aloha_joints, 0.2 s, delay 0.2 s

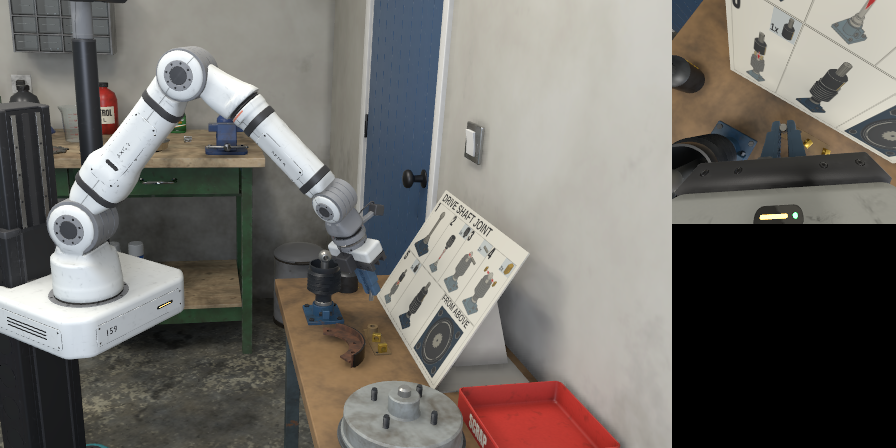R joints -20 32 102 34 30 96, 615 266 95, 22 38 -90, 96 -26 13, 9. Torso joints 453. Camera 1177 -907 648, -46 83 -30, 87 50 4
[-0.346, 0.553, 1.777, 0.590, 0.529, 1.684, 0.08, 0.453]

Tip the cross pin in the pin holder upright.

[-0.235, 0.627, 1.861, 1.261, 0.521, 1.172, 0.00, 0.453]
